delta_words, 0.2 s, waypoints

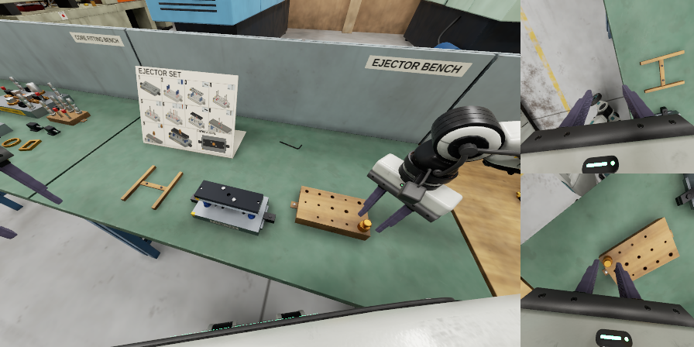R 284 405 202, 0 100 0, -55 0 84, 40. L -474 325 173, 0 100 0, 39 0 92, 72. Base. Head -7 49. Camera 496, 0 75 66, 100 0 0

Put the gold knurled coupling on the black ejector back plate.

R left 1 down 12 away 1 B500500500
